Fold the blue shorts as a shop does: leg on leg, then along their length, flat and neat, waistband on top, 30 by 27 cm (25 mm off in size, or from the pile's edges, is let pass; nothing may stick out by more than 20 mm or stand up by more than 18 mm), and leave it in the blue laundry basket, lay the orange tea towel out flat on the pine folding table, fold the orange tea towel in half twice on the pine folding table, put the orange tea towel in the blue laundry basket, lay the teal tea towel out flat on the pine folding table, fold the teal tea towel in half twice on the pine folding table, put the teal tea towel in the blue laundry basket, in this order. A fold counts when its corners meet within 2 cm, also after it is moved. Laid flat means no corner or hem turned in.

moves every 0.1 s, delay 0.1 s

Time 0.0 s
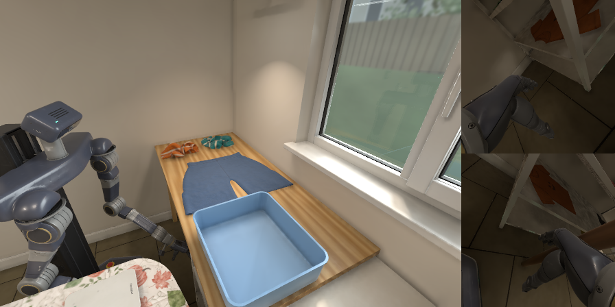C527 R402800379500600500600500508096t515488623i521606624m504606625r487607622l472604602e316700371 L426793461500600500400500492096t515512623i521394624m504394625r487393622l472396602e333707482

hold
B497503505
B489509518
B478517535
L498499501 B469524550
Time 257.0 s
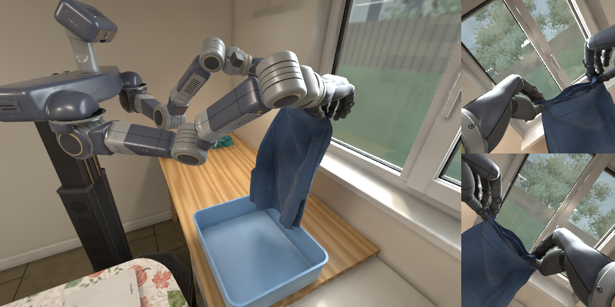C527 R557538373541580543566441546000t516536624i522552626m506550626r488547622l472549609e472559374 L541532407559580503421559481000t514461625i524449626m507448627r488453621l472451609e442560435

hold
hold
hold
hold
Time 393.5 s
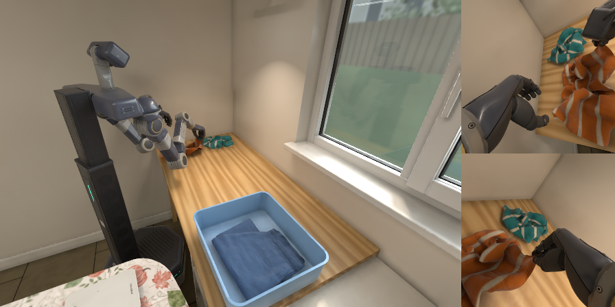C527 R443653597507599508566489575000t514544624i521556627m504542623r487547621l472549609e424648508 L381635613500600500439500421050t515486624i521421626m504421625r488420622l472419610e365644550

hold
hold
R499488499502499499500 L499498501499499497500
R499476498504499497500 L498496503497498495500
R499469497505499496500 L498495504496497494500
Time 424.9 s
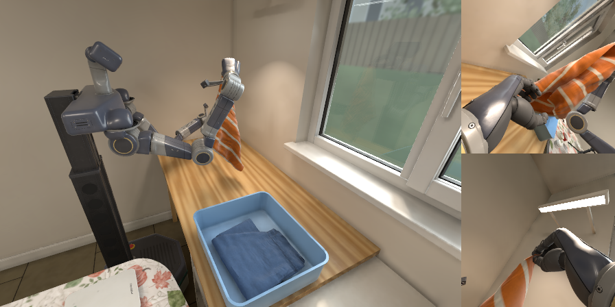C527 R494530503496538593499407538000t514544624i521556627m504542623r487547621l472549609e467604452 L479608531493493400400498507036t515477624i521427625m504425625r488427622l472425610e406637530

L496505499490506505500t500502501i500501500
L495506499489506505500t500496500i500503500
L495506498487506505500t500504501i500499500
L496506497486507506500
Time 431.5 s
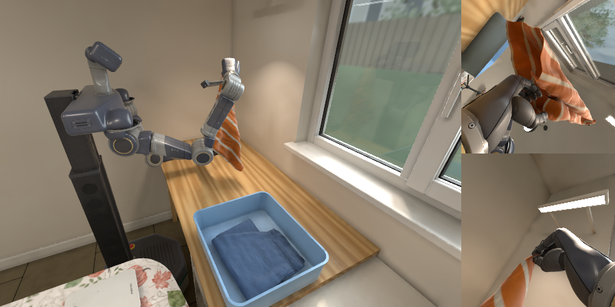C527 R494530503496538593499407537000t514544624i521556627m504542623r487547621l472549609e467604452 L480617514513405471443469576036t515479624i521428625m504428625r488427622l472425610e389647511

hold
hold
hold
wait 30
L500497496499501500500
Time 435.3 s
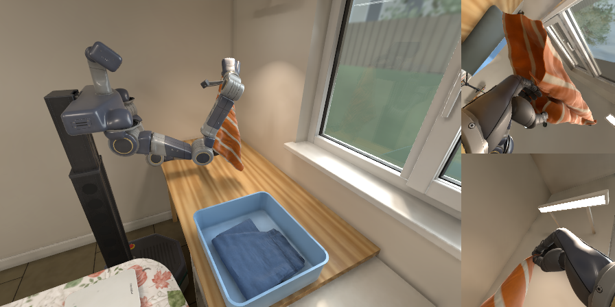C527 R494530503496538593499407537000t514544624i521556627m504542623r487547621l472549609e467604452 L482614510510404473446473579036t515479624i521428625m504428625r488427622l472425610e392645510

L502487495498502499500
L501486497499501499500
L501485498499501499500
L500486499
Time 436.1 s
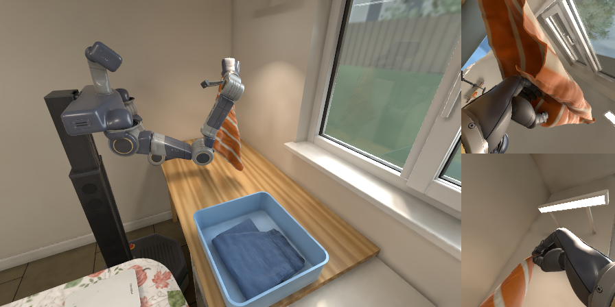C527 R494530503496537593499407537000t514544624i521556627m504542623r487547621l472549609e467604452 L484605508507403475447475581036t515479624i521428625m504428625r488427622l472425610e394643509

hold
hold
hold
hold
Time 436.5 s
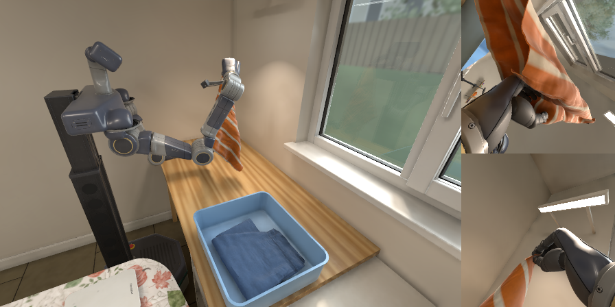C527 R494530503496538593499407537000t514544624i521556627m504542623r487547621l472549609e467604452 L484605508507403475447475581036t515479624i521428625m504428625r488427622l472425610e394643509

hold
hold
L499499501t500498500i500501500m500501500r500502500
Lt500495500i500505500m500505500r500506500l500504500
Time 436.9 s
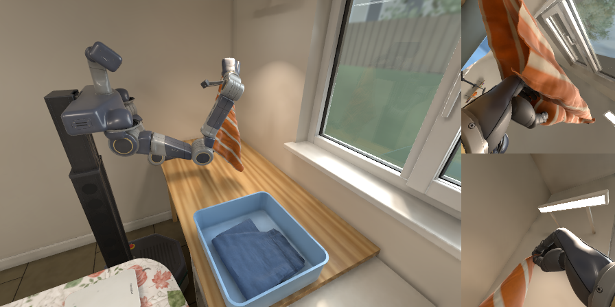C527 R494530503496538593499407537000t514544624i521556627m504542623r487547621l472549609e467604452 L484605508507403475447475581036t515479624i521428625m504428625r488428622l472425610e394643509

L500499501
L500499501t500496500i500505500m500505500r500506500l500504500
L500499501t500496500i500505500m500505500r500506500l500505500
Lt500496500i500505500r500506500l500505500
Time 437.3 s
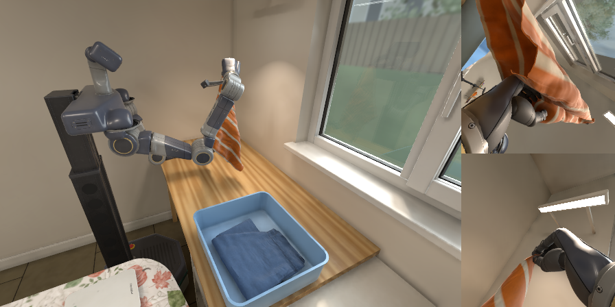C527 R494530503496538593499407537000t514544624i521556627m504542623r487547621l472549609e467604452 L485605508507403475447475581024t515473624i521434625m504434625r488435622l472430610e394643509

L500499501t500496500i500505500m500505500r500506500l500506500
L500499501t500496500i500505500m500505500r500506500l500506500
L500499501t499496500i500505500m500505500r500506500l500506500
Lt499496500i500505500m500505500r500506500l501506500
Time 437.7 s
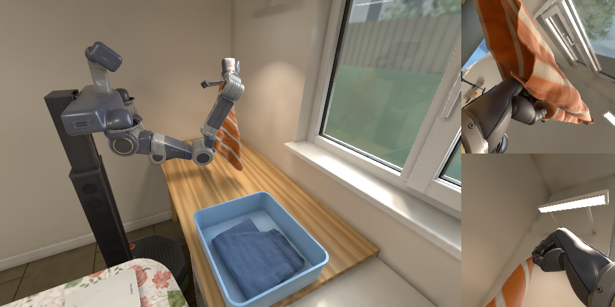C527 R494530503496538593499407537000t514544624i521556627m504542623r487547621l472549609e467604452 L485605508507403475447475581013t515468624i521441625m504440625r488443622l472438610e395642509

Lt500496500i500505500m500505500r500506500l501507500
Lt500495500i500505500m500505500r500506500l500506500
Lt500495500i500506500m500505500r500506499l500506499
Lt500495500i500506500m500505500r500505499l500506499
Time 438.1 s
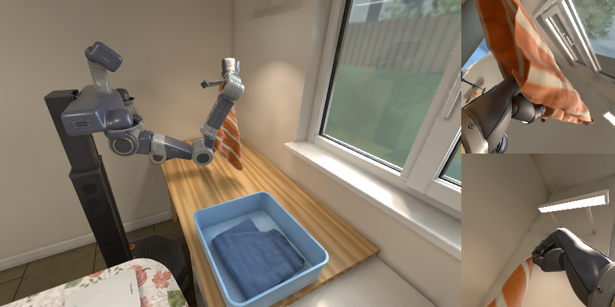C527 R494530503496538593499407537000t514544624i521556627m504542623r487547621l472549609e467604452 L485605508507403475447475581002t515463624i521446626m504446625r488450622l472446610e395642509

Lt500495500i500506499m500505500l500505500
Lt500494500i500506498m500505500
Lt500492499m500505499
Lt501491497i499506498m500502499
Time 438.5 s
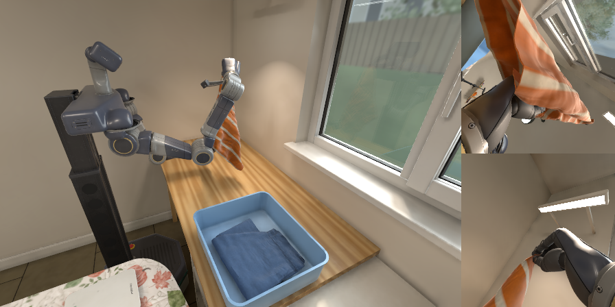C527 R494530503496538593499407537000t514544624i521556627m504542623r487547621l472549609e467604452 L485605508507403475447475581000t515462626i522449626m504450626r488453621l472450610e395642509

Lt502480492i498512495m500505497
Lt504470486i497518492m501508495
Lt504466484i497519491m501509495
hold
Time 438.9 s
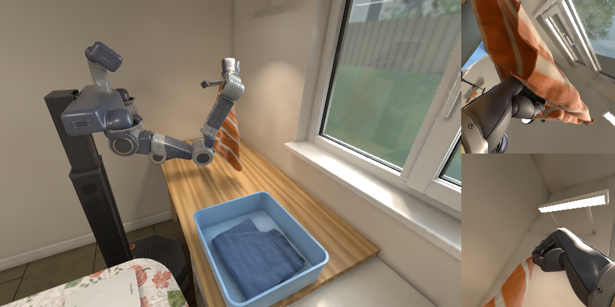C527 R494530503496538593499407537000t514544624i521556627m504542623r487547621l472549609e467604452 L485605508507403475447475581000t515460625i523450626m504450626r488453621l472451610e395642509

hold
Lt504469485
hold
hold
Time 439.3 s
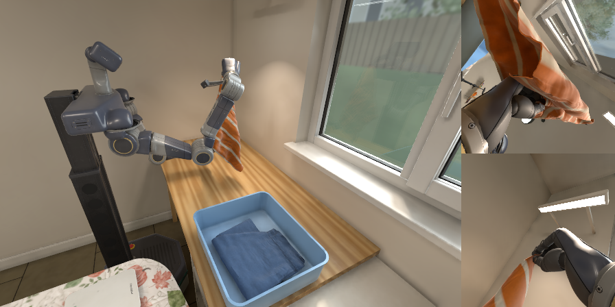C527 R494530503496538593499407537000t514544624i521556627m504542623r487547621l472549609e467604452 L485605508507403475447475581000t515459625i523450626m504450626r488453621l472451610e395642509

hold
hold
hold
hold
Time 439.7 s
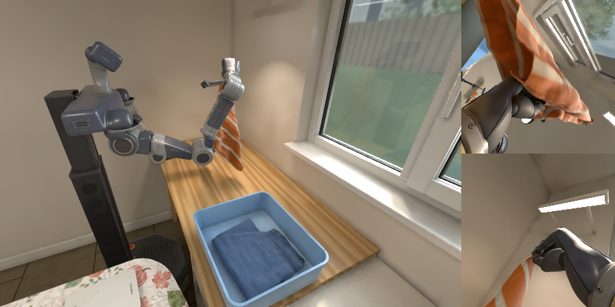C527 R494530503496538593499407537000t514544624i521556627m504542623r487547621l472549609e467604452 L485605508507403475447475581000t515459625i523450626m504450626r488453621l472451610e395642509

hold
hold
hold
hold
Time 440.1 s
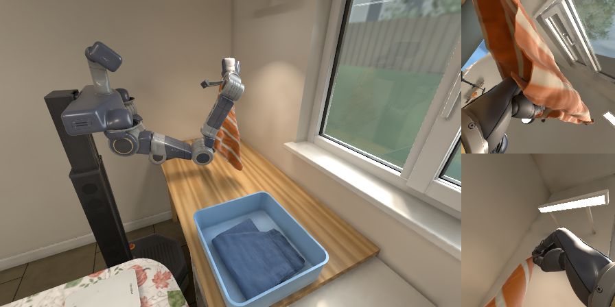C527 R494530503496538593499407537000t514544624i521556627m504542623r487547621l472549609e467604452 L485605508507403475447475581000t515459625i523450626m504450626r488453621l472451610e395642509

hold
hold
hold
hold
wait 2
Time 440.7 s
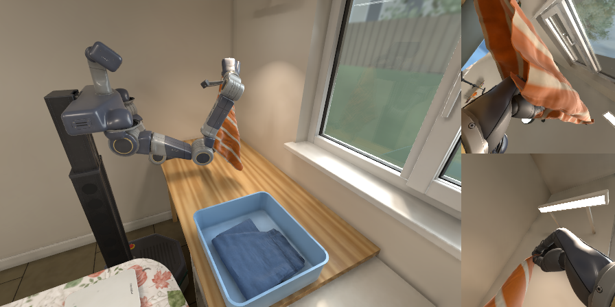C527 R494530503496538593499407537000t514544624i521556627m504542623r487547621l472549609e467604452 L485605508507403475447475581000t515459625i523450626m504450626r488453621l472451610e395642509

hold
hold
hold
hold
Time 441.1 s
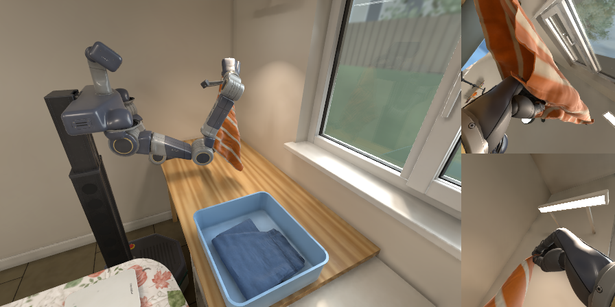C527 R494530503496538593499407537000t514544624i521556627m504542623r487547621l472549609e467604452 L485605508507403475447475581000t515459625i523450626m504450626r488453621l472451610e395642509

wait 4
R500500499500501500500 L498498505502499499500
R502500497499503500500 L498497510505498498500
R503500497498504501500 L498496512508497498500
R503500497498505501500 L498495513508496498500
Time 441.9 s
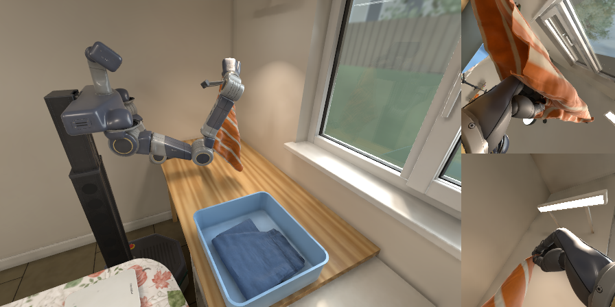C527 R496531502498538592500408538000t514544624i521556627m504542623r487547621l472549609e468604451 L485605511506405471445472579000t515459625i523450626m504450626r488453621l472451610e396642511

R503500496498505501500 L498494514509495497500
R504501496498505501500 L497494514509495497500
R504501496497506501500 L497494515510495497500
R505502496497507501500 L497493516511495496500
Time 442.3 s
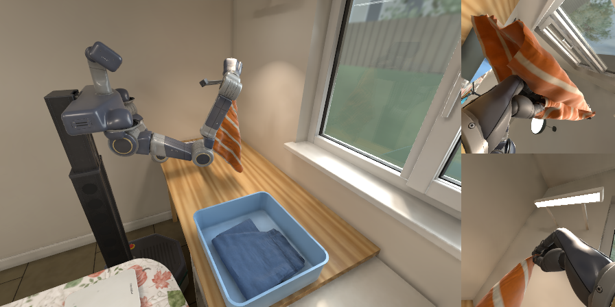C527 R498532500505541591505409541000t514544624i521556627m504542623r487547621l472549609e468604448 L485603516505409458438464570000t515459625i523450626m504450626r488453621l472451610e398642515

R505502496497507501500 L497492516511494496500
R505502496497506501500 L498491517511494496500
R505502495497507501500 L498490517512494496500
R505503496497507501500 L497489518512493496500
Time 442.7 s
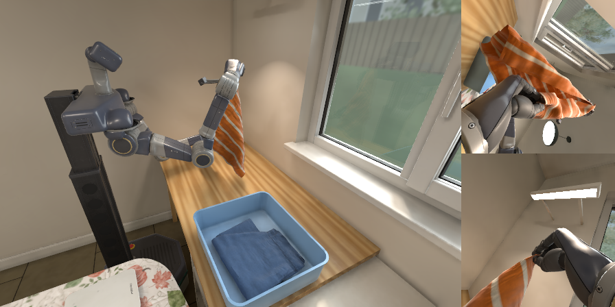C527 R502533498513546588511411545000t514544624i521556627m504542623r487547621l472549609e469605446 L485600523504418443430457557000t515459625i523450626m504450625r488453621l472451610e401640520

R505504496497507501500 L497489518513493496500
R505504496497508501500 L498488518513493496500t504469485
R505505496497508502500 L498487518513493496500
R505505497497508502500 L498487518513493496500
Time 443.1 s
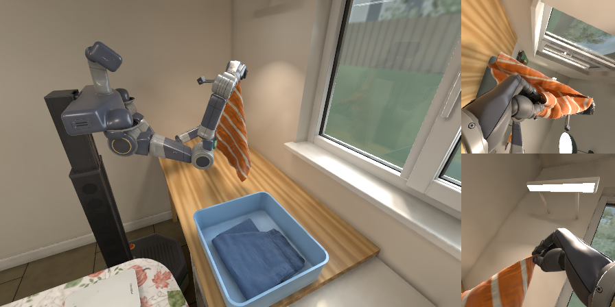C527 R505535496522550584519414547000t514544623i521556627m504542623r487547621l472549609e469605443 L484595530506430429422452540000t515459625i523450626m504450626r488453621l472451610e405638526

R505506497497508501500 L498486517514493496500
R505506497496508501500 L498486517514493496500
R505507497496508502500 L498485517514493495500
R505507497497508502500 L498485516514492495500
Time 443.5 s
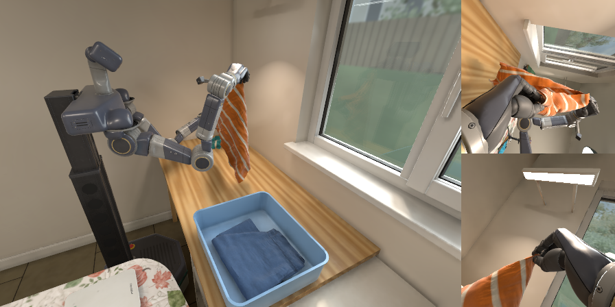C527 R508538494531555578527417549000t514544623i521556627m504542623r487547621l472549609e469606441 L484590538510446416415451521000t515458625i523450626m504450626r488453621l472451610e408635533

R505507498497508501500 L499485516514492496500
R505507499496508501500 L499484516514493496500
R504508499496509502500 L499483515514493496500
R504509500497509502500 L499483514514493495500
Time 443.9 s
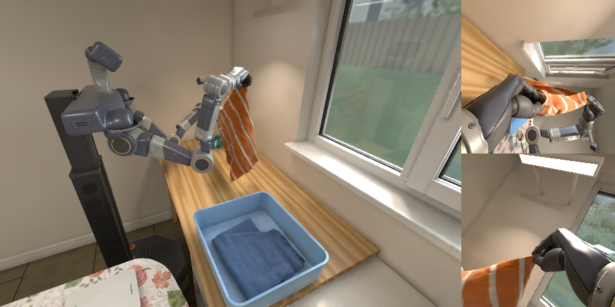C527 R512542493539560570535420549000t514545623i521556627m504542623r487547621l472549609e468608440 L485584544517465408411455501000t514458624i523450625m504450626r488453621l472451610e411630539

R504508500497508501500 L499483514514493495500
R504508500496508501500 L499484513514492496500
R504509500496508502500 L499483512513492496500
R503509501497507502500 L499483511513493496500
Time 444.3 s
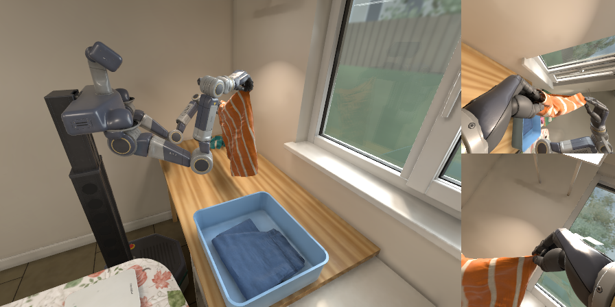C527 R515547493546564561544424548000t514545623i521556627m504542623r487547621l472549609e468609440 L486578550526484405409463482000t514458624i523451625m504450626r488453621l472451610e414626544

R503509501497507501500 L500484511513494496500
R503509501497507501500 L500484510512494496500
R502508501497507501500 L500484509512493496500
R502508502497507501500 L500484508512493496500
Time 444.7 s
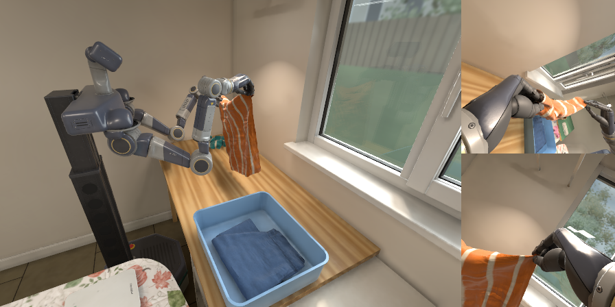C527 R517551493550568553551427546000t514545623i521556627m504542623r487547621l472549609e467610440 L487572555534500406409474467000t514458624i523451625m504450626r488453621l472451610e415621549

R502508502497507502500 L500485508511494496500
R502508502497506502500 L500486507510495496500
R501507502498506501500 L501487506510495497500
R501507502498506500500 L501487505510495497500
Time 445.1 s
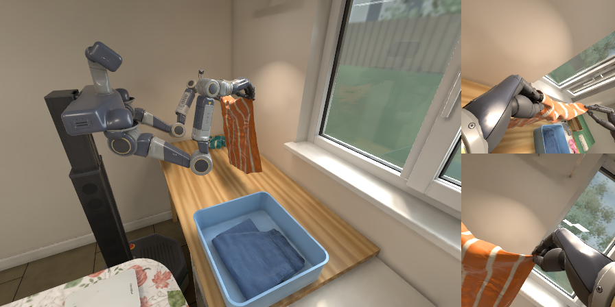C527 R518555493553572545557430544000t514545623i521556627m504543623r487547621l472549609e467611441 L488566559543513411412486455000t514458624i523451625m504450626r488453621l472451610e416617552

R501507502498505500500 L500488505509495497500
R501506502498505501500 L500489504508496497500
R500506503498505501500 L500490504507496498500
R500505502498504501500 L500491503506496498500
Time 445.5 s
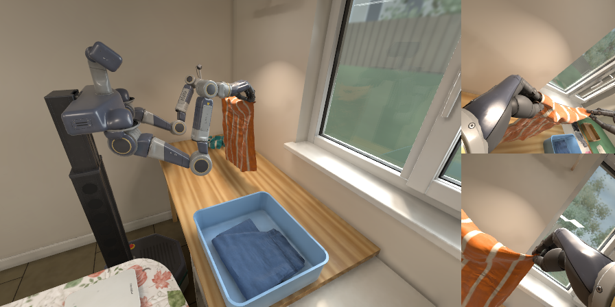C527 R520558494556573538561432541000t514545623i521556627m504543623r487547621l472549609e466612442 L489562561550523416414496448000t514457624i523451625m504450626r488453621l472451610e417614554

L499494501504498498500
R499500500 L499497500
L499499500500500500500
hold
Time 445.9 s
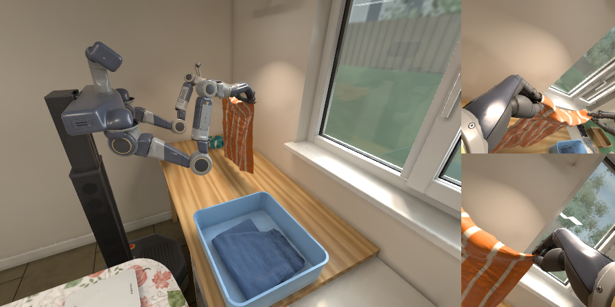C527 R520560495556574536563433540000t514545623i521557627m504543623r487547621l472549609e466612442 L489560562552526419416501446000t514457624i523451625m504450626r488453621l472451610e417614555

hold
hold
hold
hold
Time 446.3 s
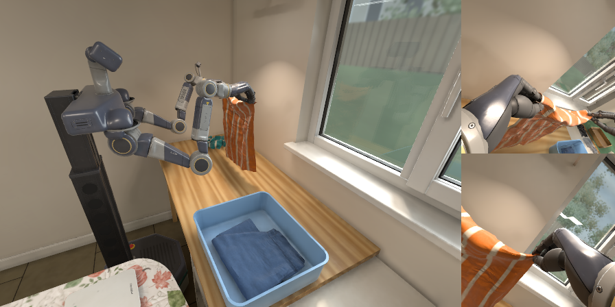C527 R520560495556574536563433540000t514545623i521557627m504543623r487547621l472549609e466612442 L489560562552526419416500446000t514457624i523451625m504450626r488453621l472451610e417614555

hold
hold
hold
hold
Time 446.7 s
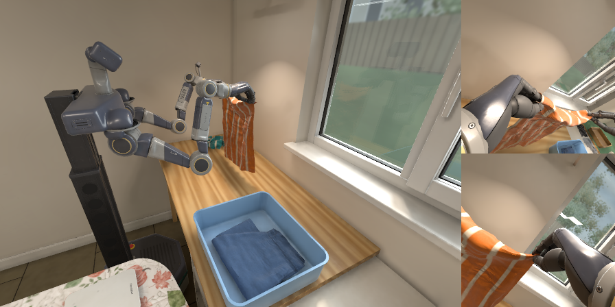C527 R520560495556574536563433540000t514545623i521557627m504543623r487547621l472549609e466612442 L489560562552526419416500446000t514457624i523451625m504450626r488453621l472451610e417614555

hold
hold
hold
hold
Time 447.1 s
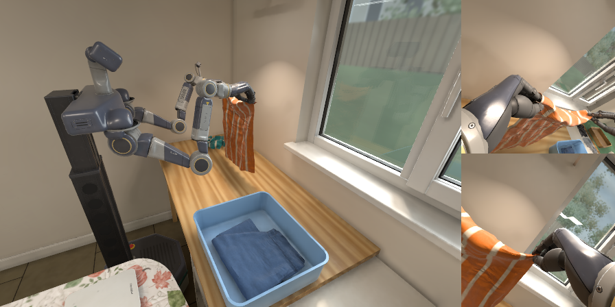C527 R520560495556574536563433540000t514545623i521557627m504543623r487547621l472549609e466612442 L489560562552526419416500446000t514457624i523451625m504450626r488453621l472451610e417614555

hold
hold
hold
hold
R506499502 L506499503501498500500
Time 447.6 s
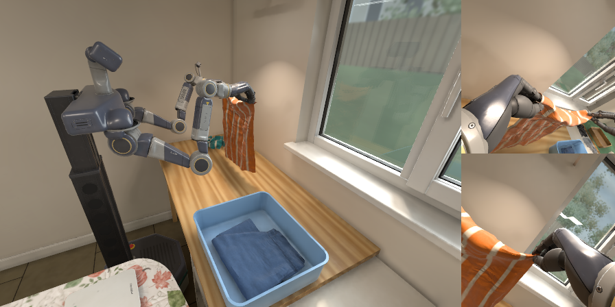C527 R520560495556574536563433540000t514545623i521557627m504543623r487547621l472549609e466612442 L489560562552526419416500446000t514457624i523451625m504450626r488453621l472451610e417614555

R513500506 L513500507503496500500
R517501508 L516501508504495500500
R518501508 L517501509504494499500
R518502508 L518501510504494499500
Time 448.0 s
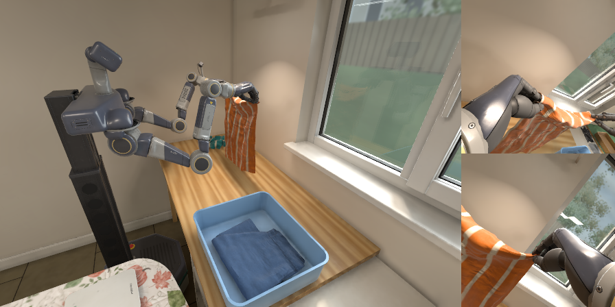C527 R526560497556575536563433540000t514545623i521557627m504543623r487547621l472549609e467611443 L496560565557529423419503441000t514457624i523451625m504450626r488453621l472451610e418612555

R519502508 L519502510504494499500
R520503509 L519503510505493499500i496517492
R521505510 L520504510505493499500
R523508511 L523507511506494499500
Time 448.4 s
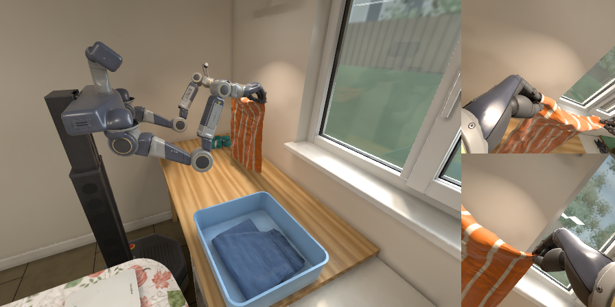C527 R536562501556575536563433540000t514545623i521557627m504543623r487547621l472549609e467610445 L505562570564534431425508434000t514457624i522451625m504450625r488453621l472451610e419610555

R525512511 L525511512507494498500
R523517511 L522516511508494497500
R518520509 L517521508509496498500
R508524503e495514496 L507525503509501498500
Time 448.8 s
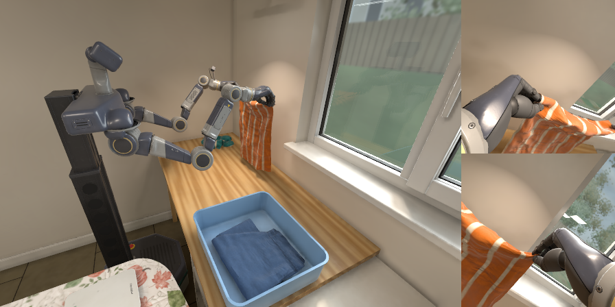C527 R547569506556575536563434540000t514545623i521557627m504543623r487547621l472549609e466610447 L516569575570539441431518430000t513458624i522451625m504450625r488453621l472451610e418612555

R497529498e491522492 L497527499509505498500
R489532495 L490531496509508499500
R485532493 L486532493510509499500
R482532492 L483531492509509499500
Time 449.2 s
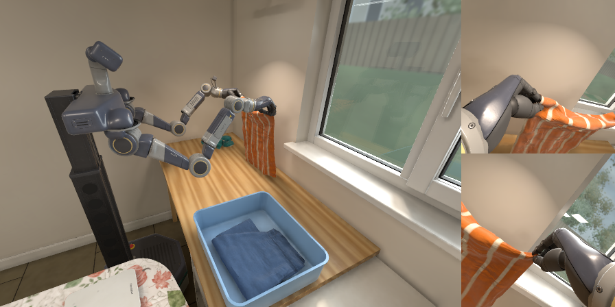C527 R546582505556574536563433540000t514545623i521557627m504543623r487547621l472549609e461622443 L515582575566546441426529439000t513457624i522451625m504450626r488453621l472451610e414620555

R480530491 L480529491508508499500
R477528489 L477527489508508499500
R474527488 L475526488508508499500
R473527487 L474526487507508499500
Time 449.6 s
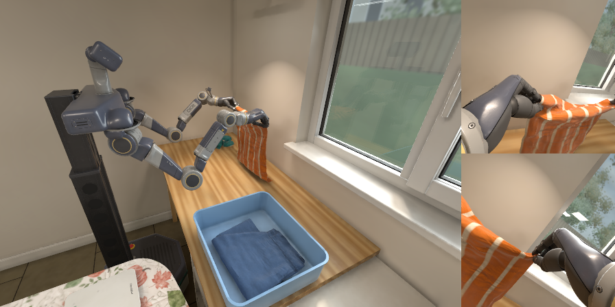C527 R536595501557574536562433540000t514545623i521557627m504543623r487547621l472549609e451635439 L506595571560552439420537453000t513457624i522451625m504449626r488453621l472451610e406631553

R473527487 L473527487507508500500
R474527487 L473527487507507500500
R474527487499500501500 L474526487507507499500
R473527487499500502500 L474526487506507499500
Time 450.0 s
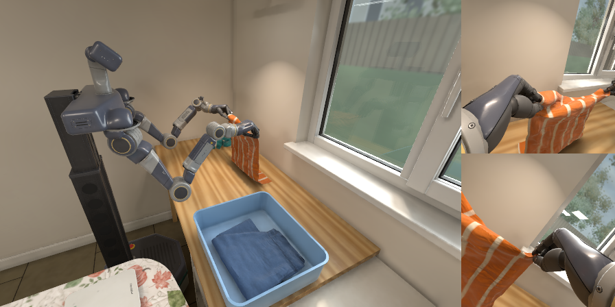C527 R525608496557574536563433540000t514545623i521557627m504543623r487547621l472549609e437646435 L494608565554558439416543466000t513456624i522451625m504449626r488453621l472451610e397640550

R473527487 L473526488506507500500
R473527487499500501500 L473527487506507500500
R472526488499500501500 L473527486506507500500
R473527487499500502500 L474526487507507500500
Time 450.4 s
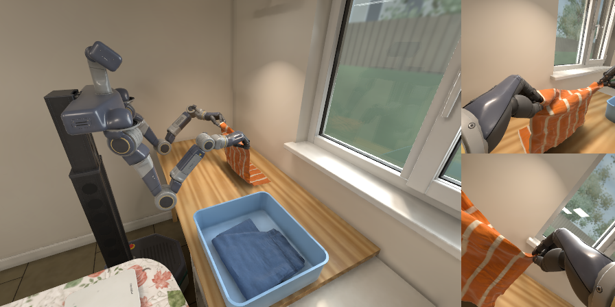C527 R513620490555576535564435541000t514545623i521557627m504543623r487547621l472549609e419654432 L483620560548563440414546479000t513456624i522451625m504449626r488453621l472451610e387648546

R474527487499500502500 L474526487507508500500
R474527488498500502500 L474527487506508500500
R474527488498500502500 L474527487506507500500
R474527488499499502500 L475526487507507500500
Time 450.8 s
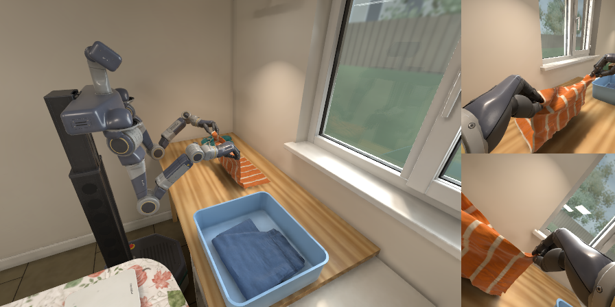C527 R501632485553578534566437542000t514545623i521557627m504543623r487547621l472549609e400657431 L471632554542569441412548494000t512456624i522451625m504449626r488453621l472451610e377653541

R474526487499500502500 L475525487507507501500
R475525487498500502500 L475525488506507501500
R475525488498500503500 L475525488506507500500
R476525489498500503500 L476524488507507500500
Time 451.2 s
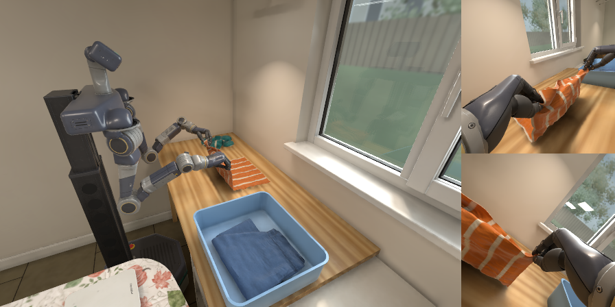C527 R490644480551580532567440543000t514545623i521557627m504543623r487547621l472549609e380655432 L460644549536575444412548507000t512456624i522451625m504448626r488453621l472451610e368656536

R476524489498500503500 L476523487508507501500
R476523488498500503500 L477523487508507501500
R477522488498500504500e470487502 L477522488507507500500
R477522489498500504500e473487501 L478521489507507500500
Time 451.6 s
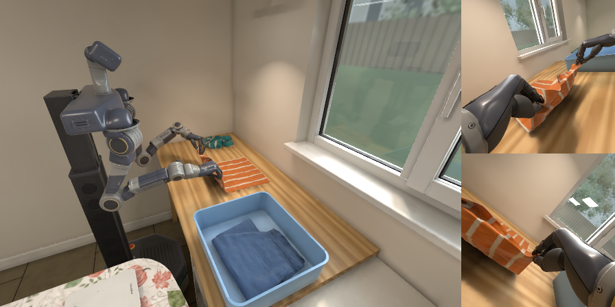C527 R479655475547583530570445545000t514545623i521557627m504543623r487547621l472549609e364649433 L449655544530581450414546522000t512455623i522451625m503448626r488453621l472451610e359657531

R478521490498500503500e475486498 L478520489507507501500
R479521490497499503500e477486496 L479520489507507501500
R480520490497500504500 L480520489508507501500
R481519491497500504500 L481519489508507501500
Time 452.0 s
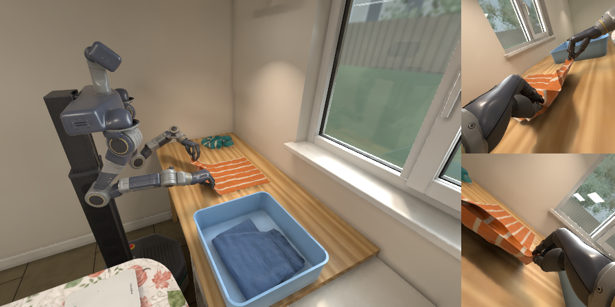C527 R469664471542587527573450547000t514545623i521557627m504543623r487547621l472549609e354643431 L439665540525586456417542536000t512455623i522451625m503448626r488453621l472451610e352657526

R482518491497500504500 L481518489508506501500
R482518491497500504500 L482517490508506501500
R483516492498500504500e489490491 L484515491507506501500
R485514493497500505500e493492488 L485514492507505501500
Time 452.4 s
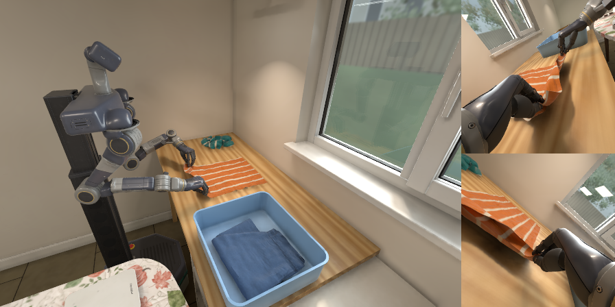C527 R461673467537590523576457549000t514545623i521557627m504543623r487547621l472549609e347638428 L431673536520591464420536548000t512455623i522451625m503448627r488453621l472451610e346657522

R487513494497500505500 L486513492508504502500
R488511494497500504500 L488511493508504502500
R489509494497500504500 L490509494507504502500
R494505496 L494505496505502502500
